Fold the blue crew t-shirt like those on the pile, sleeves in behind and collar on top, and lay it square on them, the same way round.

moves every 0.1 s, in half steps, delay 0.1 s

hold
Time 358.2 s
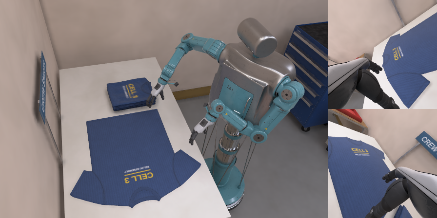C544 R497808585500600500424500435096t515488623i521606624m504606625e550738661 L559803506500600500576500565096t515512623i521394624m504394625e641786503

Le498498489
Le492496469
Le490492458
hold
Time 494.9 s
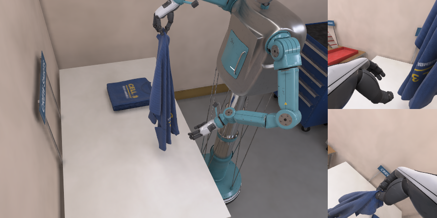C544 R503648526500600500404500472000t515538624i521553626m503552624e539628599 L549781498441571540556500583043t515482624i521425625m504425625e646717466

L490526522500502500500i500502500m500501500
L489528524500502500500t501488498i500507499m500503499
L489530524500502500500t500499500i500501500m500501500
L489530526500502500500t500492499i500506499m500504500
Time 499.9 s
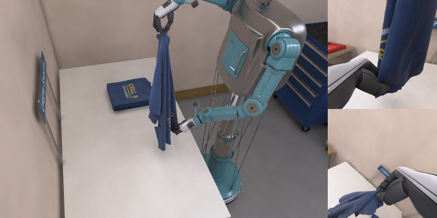C544 R503648526500600500404500472000t515538624i521553626m503552624e539628599 L527805524443571542560500580001t516466626i526452625m505449626e621729498

Li494511495m500508496
hold
Li496512495
hold
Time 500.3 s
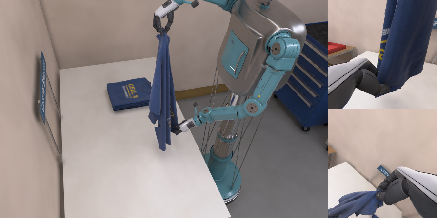C544 R503648526500600500404500472000t515538624i521553626m503552624e539628599 L527805524443571542560500580001t514466625i519452625m504450626e621729498

hold
hold
hold
hold
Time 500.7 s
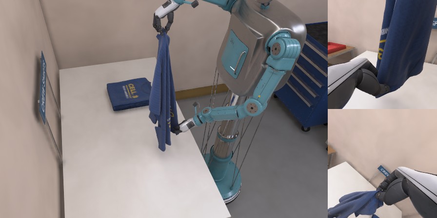C544 R503648526500600500404500472000t515538624i521553626m503552624e539628599 L527805524443571542560500580000t513466625i517451625m504450626e621729498

hold
hold
hold
hold
hold
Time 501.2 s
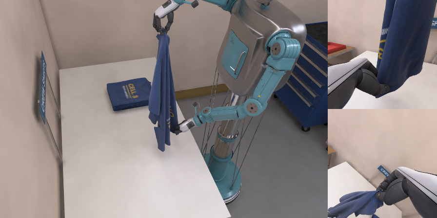C544 R503648526500600500404500472000t515538624i521553626m503552624e539628599 L527805524443571542560500580000t513466625i517451625m504450626e621729498

hold
hold
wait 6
R496500505 L493494495499502502500
R494502511499500502500 L484486490501502504500
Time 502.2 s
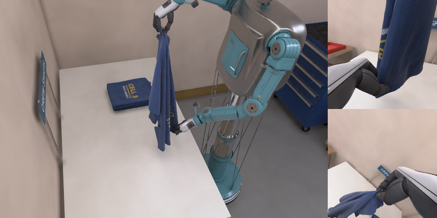C544 R503648526500600500404500472000t515538624i521553626m503552624e539628599 L527804524443570543560500580000t513466625i517451625m504450626e621729498

R488506515 L476476485499504508500
R484508520499500504500 L467468484500506511500
R481508523499500504500 L461460480500508513500
R480508527499500504500 L458452474502510513500
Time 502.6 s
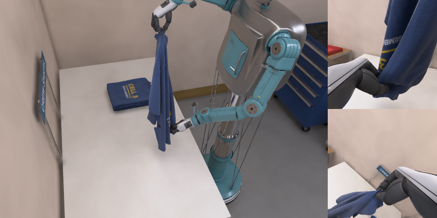C544 R500649530497600499404497472000t515538624i521553626m503552624e537630604 L520798521440566545563505577000t513466625i517451625m504450626e619728494

R479508529499500504500 L456444474501512515500
R479508529498500506500 L453438472498512516500
R480510527498500506500 L453438471498512516500
R480510527498500506500 L455436471498512516500
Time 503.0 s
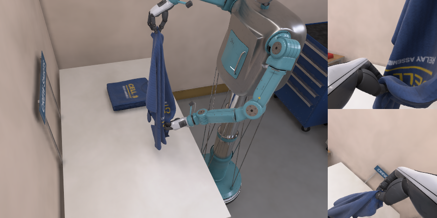C544 R495651535494600498404493472000t515538624i521553626m503552624e534633610 L510785515437560550569512572000t513466625i517451625m504450626e616725488

R480510527499500504500 L461436473497512516500
R479508529499500504500 L463434472495512515500
R482508527498500506500 L465434473495512513500
R482508527498500506500i498478489 L466434475495512513500
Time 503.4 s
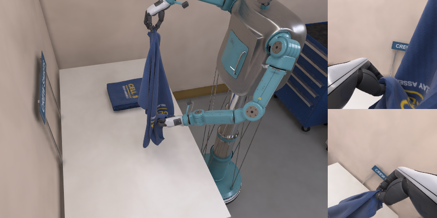C544 R491653541490599497405490472000t515538624i521553626m503552624e532635617 L502772510436555554573522565000t514466625i517451625m504450626e613722481

R480510527499500504500 L469436474495514513500
R477510528499500504500e496508530 L473436475493514513500
R480510527498500506500e497506533 L475434474494512511500
R482508527498500506500 L476436477494512511500
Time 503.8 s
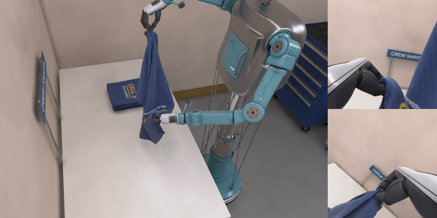C544 R487656547486599496405486472000t516538624i522553626m503552624e531637623 L496758505436552557576531557000t514466625i517451625m504450626e611718475

R480508527498500506500 L479436476492512510500
R479510529 L483438477490512509500
R480510527499500504500 L482438479490510509500e498494493
R480508527498500506500 L485442478491510507500e503506510
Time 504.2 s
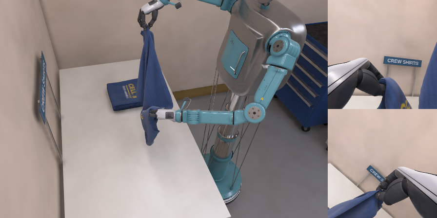C544 R482658552483598495406482472000t516538624i522553626m503552624e530640629 L492745500438551559578540548000t514466625i517451625m504450626e609715471

R480510527498500506500 L488444479491510507500
R480510527498500506500 L488442479491510507500
R480510527500500506500 L489444477489508507500
R480508527 L489444477490508505500
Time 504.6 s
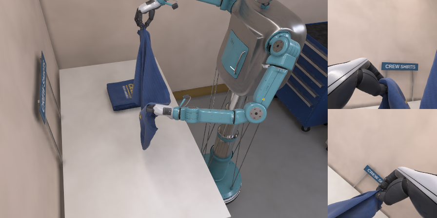C544 R478660558479598493406478472000t516538624i522553626m503552624e530642635 L489734495439553560579546540000t514466625i517451625m504450626e608713469

R480510527499500504500 L494448476488508504500
R480508527498500506500 L494448476488508504500
R481508529498500506500 L494450476489508502500
R479510529498500506500 L494450476489506502500
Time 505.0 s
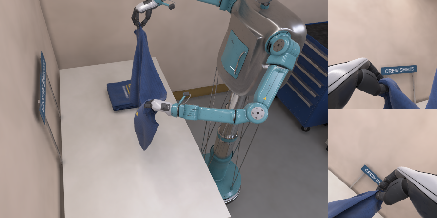C544 R473662564476597493407474473000t516538624i522553626m503552624e531645640 L488723490441556558580551531000t514466625i517451625m504450626e606707464

R480510527498500506500 L496452475489506502500
R480510527498500506500 L499454474489504502500
R480508527498500506500 L499454474489504500500
R480510527498500506500 L499456474487504500500
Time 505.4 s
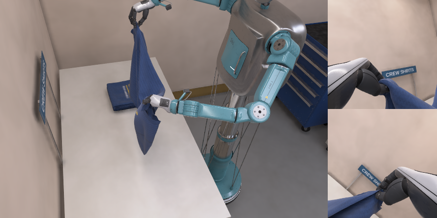C544 R469664569472596491408470473000t516538624i522553626m503552624e531648645 L487714485443560555580555524000t514466625i517451625m504450626e605702459

R479510529499500504500e506504524 L499456474487504500500
R479510529499500504500 L499458474490502499500
R480508527498500506500 L499460472490500499500
R480508525498500506500 L500460470488500498500
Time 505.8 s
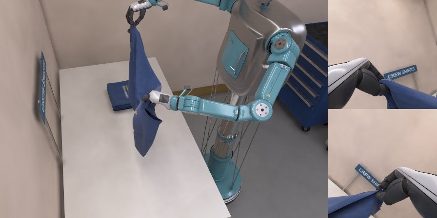C544 R464666575469594490409467473000t516538624i522553626m503552624e533649650 L487705479444565551581556518000t514466625i517451625m504450626e604696454

R480510527498500506500 L502462471488500498500
R479510529498500506500 L503462469491498497500
R479510529498500506500 L503464469491498497500
R480510527498500506500 L503464469491498497500
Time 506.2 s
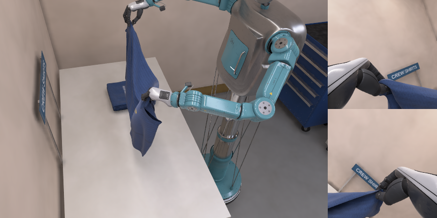C544 R460668581465593489411463474000t516538624i522553626m503552624e534652654 L487698472445570545582555514000t514466625i517451625m504450626e604690451

R480510527498500506500 L505466468491496497500
R480508527498500506500 L506464466491496495500
R482508526 L506466466491496495500
R483510524499500504500 L507466469493494495500
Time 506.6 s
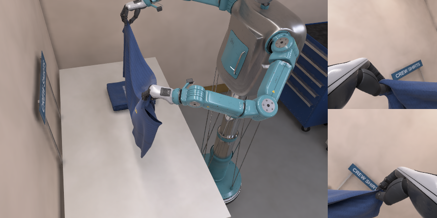C544 R456670586462592488412460474000t516538624i522553626m503552624e535654657 L488691465446575539584554513000t514466625i517451625m504451626e604685448

R487508519499500504500 L508468467493494495500
R491504514 L508468467493494495500
R495500507 L510468465494494494500
L510468465494492494500
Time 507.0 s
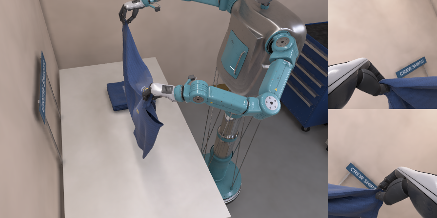C544 R453671589460591487413458474000t516538624i522553626m503552624e536655659 L490684458447578533585551514000t514466625i517451625m504451626e604680446

L510468465496492494500
L512470466496492494500
R499500502 L515470465496490492500
L515470465496490492500
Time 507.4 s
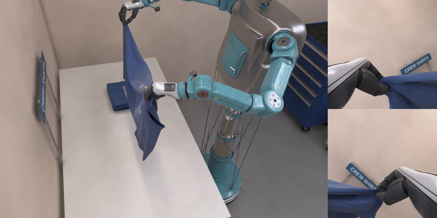C544 R453671589460591487413458474000t516538624i522553626m503552624e536655659 L492678450449582527586547518000t514466625i517451625m504451626e605676444

L513472469498490493500
L515476471498492495500
L513478475499492496500
L513480477499494496500
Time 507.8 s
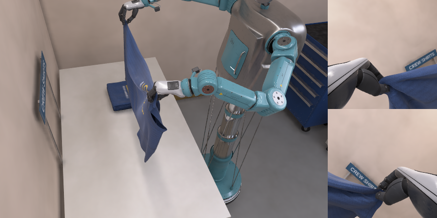C544 R453671589460591487413458474000t516538624i522553626m503552624e536655659 L495673444451584523587544523000t514466625i517451625m504451626e606672443

L510484483499494496500
R500500500 L507490487
L505496493
hold
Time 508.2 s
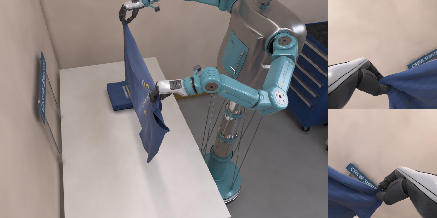C544 R453671589460591487413458474000t516538624i522553626m503552624e536655659 L497671441452585522587542525000t514466625i517451625m504451626e606670442

L500498500
hold
hold
hold
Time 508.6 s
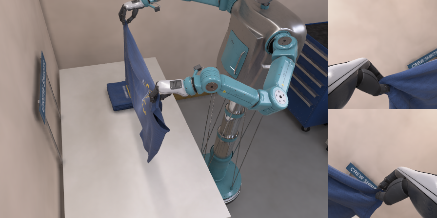C544 R453671589460591487413458474000t516538624i522553626m503552624e536655659 L497671441452585522587542525000t514466625i517451625m504451626e606670442

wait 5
R500500500501500503500
R491500497 L492500497499498502500
R480500495499500504500 L483500494497498503500
R473500492498500506500 L475500493496498505500
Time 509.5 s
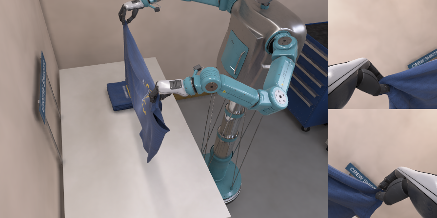C544 R452671589459590488413457474000t516538624i522553626m503552624e535656658 L496671441451585521586543526000t514466625i517451625m504451626e605671443

R467500490497500508500e493498485 L470500494495498507500
R462500488497500509500 L465500490495498509500
R459498490498500512500 L464500489493498508500
R457502489498500512500 L462500488492496510500
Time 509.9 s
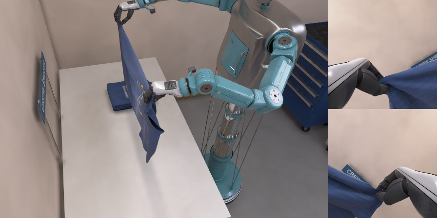C544 R445671587454588486416452475000t516538624i522553626m503552624e534656653 L489671439447583517584548525000t514466625i517451625m504451626e600671445

R453500488498500512500 L459500490492496510500
R453500488496500511500 L457500489492496510500
R453498488496500511500 L458500487492496510500
R453500488497502514500 L460500488492496510500
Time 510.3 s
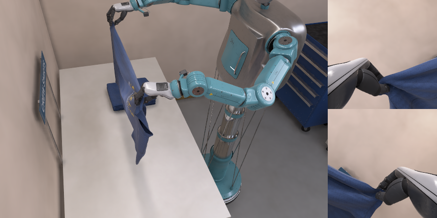C544 R435671584448584484420445476000t516538624i522553626m503552624e531658646 L480671436441580511580555524000t514466625i517451625m504451626e593671450

R455500488497502514500 L462500488492498510500
R455500488496500511500 L462502488493498508500
R455498488496500511500 L462500488493496508500
R459500490498500512500 L463500491492496510500
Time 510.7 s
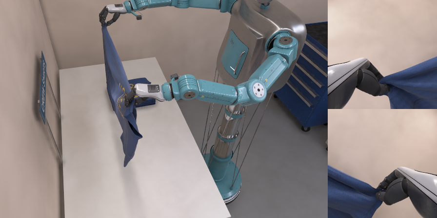C544 R425671581441579482424438478000t516538624i522553626m503552624e529659637 L472671434436577506576561522000t514466625i517451625m504451626e586669455

R465502492499500510500 L467500490495496509500
R471500492497500508500 L473498492495498507500
R477498494498502506500 L479498494496498505500
R486498497 L489498496
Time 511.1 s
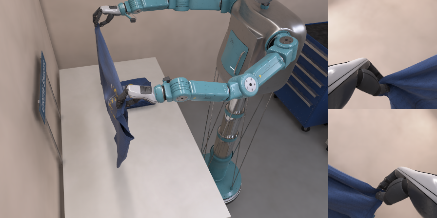C544 R418671579436575481428433479000t516538624i522553626m503552624e529658628 L465671432432573502572566521000t514466625i517451625m504451626e580666461

hold
hold
hold
L500500500
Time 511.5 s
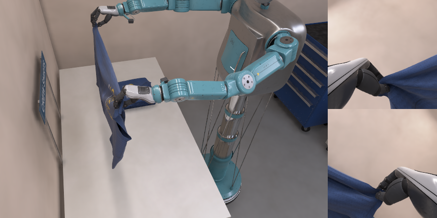C544 R416670579435574482429433479000t516538624i522553626m503552624e529658627 L464671432431573501571567521000t514466625i517451625m504451626e579665461

hold
R500502500 L500502500
R500508500e500508500 L500506500e500508500
R500516500e501522498 L503516499e500520500
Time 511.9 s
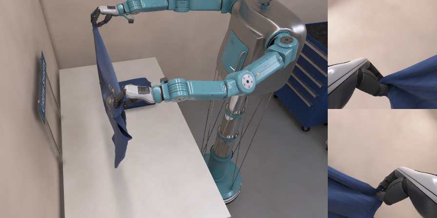C544 R416671579435574482429433479000t516538624i522553626m503552624e529659627 L464671432432573501571567521000t514466625i517451625m504451626e579666461

R500524500e501534498 L500524500e499528504
R500532500e501542498 L500532500e497536503
R500540500e501550498 L500542500e497544503
R500546500e501556498 L500548500e499550504
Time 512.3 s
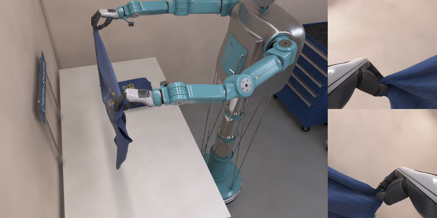C544 R416677579436574482429433479000t516538624i522553626m503552624e529667626 L464677432432573501571567521000t514466625i517451625m504451626e579673462

R500554500e501560498 L500554500e499554504
R500552500e501558498 L500552500e499552504
R500546500e501552498 L500544500e499548502
R500542500e501550498 L500542500e499548502
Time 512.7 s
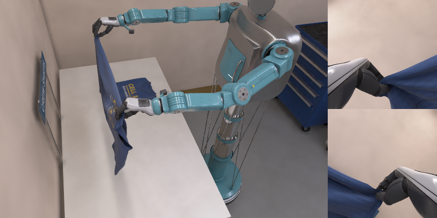C544 R416688579435574482429433479000t516538624i522553626m503552624e529679626 L464688432432573501571567521000t514466625i517451625m504451626e578684463

R500544500e501552498 L502544501e499548502
R500542500e501548498 L502542501e500544500
R500538500e500542500 L501538498e500540500
R500538500e500544500 L501538498e498542499
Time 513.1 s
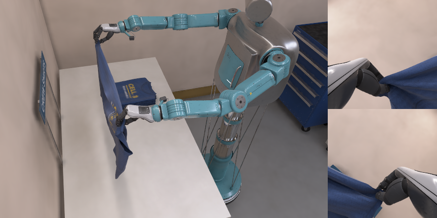C544 R416697579436574481429433479000t516538624i522553626m503552624e529689625 L464697432432573502571567521000t514466625i517451625m504451626e578694463

R500542500e500548500 L500542500e497546501
R500546500e500552500 L500546500e499548502
R499544502e500550500 L500544500e500546500
R499542502e500548500 L500540500e500546500
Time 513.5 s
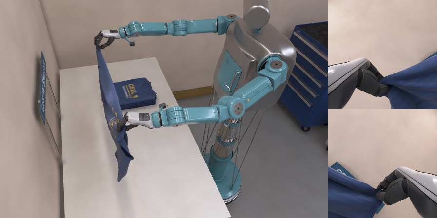C544 R416706579435574481429433479000t516538624i522553626m503552624e529699625 L464706432432573501571567521000t514466625i517451625m504451626e578703463

R500544500e499548502 L500542500e498548499
R500546500e499552502 L500546500e498550499
R500546500e497554501 L500548500e501552498
R500546500e498554499 L500546500e501552498
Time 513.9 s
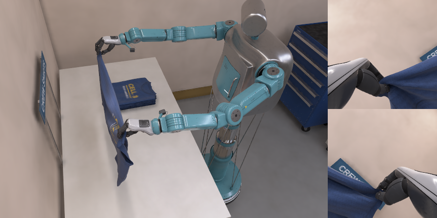C544 R416715579435574482429433479000t516538624i522553626m503552624e528710625 L464715432432573501571567521000t514466625i517451625m504451626e578714463

R500546500e498554499 L502546501e500552500
R500540500e497548501 L502540501e498546499
R500536500e497544501 L500536500e499544497
R499540502e497550503 L500540500e499546497
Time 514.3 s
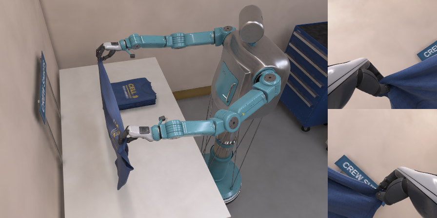C544 R416724579435574481429433479000t516538624i522553626m503552624e528720625 L464724432432573502571567521000t514466625i517451625m504451626e578724462

R499546502e497554501 L500544500e499550497
R500542500e497552501 L501544498e499550497
R501542498e497552501 L501542498e499550497
R500540500e497552501 L502540501e499550497
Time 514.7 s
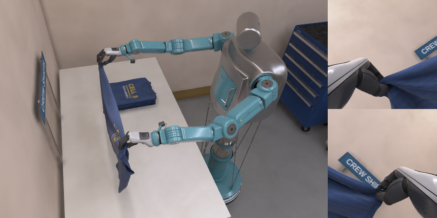C544 R416733579435574481429433479000t516538624i522553626m503552624e527731625 L464733432432573501571567521000t514466625i517451625m504451626e577734462

R499542502e497552501 L502540501e499550497
R500536500e497552501 L500538500e499548497
R502534501e496552501 L501534498e497546497
R502526501e496546501 L501524498e497540497
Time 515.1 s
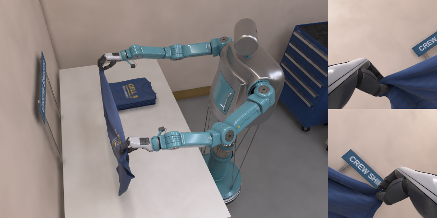C544 R416741579435574481429433479000t516538624i522553626m503552624e527742625 L464742432432573501571567521000t514466625i517451625m504451626e577745461

R500516500e496532499 L502514501e496526499
Re499514496
R502500501
hold
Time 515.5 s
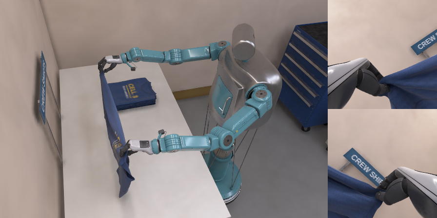C544 R416744579435574482429433479000t516538624i522553626m503552624e526746625 L464744432431573501571567521000t514466625i517451625m504451626e577748461

hold
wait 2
R500500500
hold
R504504501 L506506502
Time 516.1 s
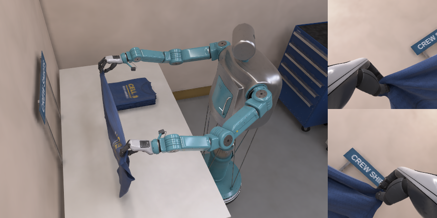C544 R416744579435574482429433479000t516538624i522553626m503552624e526746625 L464744432432573501571567521000t514466625i517451625m504451626e577749461

R509512503 L512512502
R515520505501500498500 L520520505501500498500
R519524507 L523522508501500498500
R523528508501500496500 L527528508499500496500
